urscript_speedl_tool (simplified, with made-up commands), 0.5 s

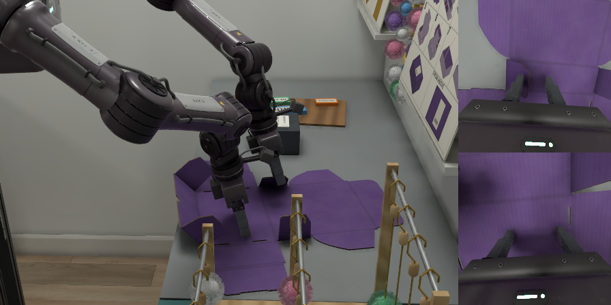R 13 750 1177, 21 98 3, 13 0 -99, 80. L 99 703 1296, 27 96 -4, 14 -8 -99, 40. Base. Camera 767, -1 44 90, 100 2 0

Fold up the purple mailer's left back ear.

right: speedl(in_tool([0.000, 0.000, 0.000, 0.00, 0.00, 0.00]), a=5)
right: rq_move(69)
left: speedl(in_tool([-0.003, -0.033, 0.013, 0.03, -0.03, 0.00]), a=5)
left: rq_move(172)
set_base([0.000, 0.000, 0.000])
